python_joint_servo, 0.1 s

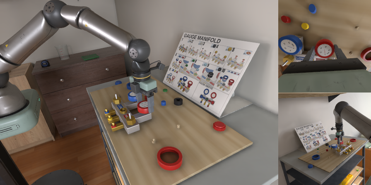R joints 8 55 -42 76 38 63 -66, 574 -327 71, 0 0 -100, 20 -98 0, 63. Torso joints 505. Camera 349 -864 439, 32 83 -46, 91 -41 -11
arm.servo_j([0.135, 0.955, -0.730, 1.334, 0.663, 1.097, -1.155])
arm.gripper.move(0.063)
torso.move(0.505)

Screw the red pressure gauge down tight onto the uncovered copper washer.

arm.servo_j([0.098, 0.988, -0.810, 1.332, 0.737, 1.128, -0.694])
arm.gripper.move(0.053)
